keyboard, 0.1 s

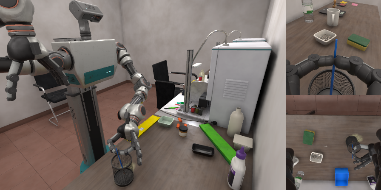R -330 129 429, 0 100 0, 51 0 86, 126, tips 0 -75 145, 23 74 147, 0 74 147, -23 74 147. L -109 388 403, -27 21 -94, -96 0 27, 0, tips 0 10 129, 23 -86 142, 0 -6 131, -23 -81 144. Base. Camera 538, -2 37 93, 100 5 0

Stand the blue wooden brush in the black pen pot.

L> f1 z2 middle 0 -1 0
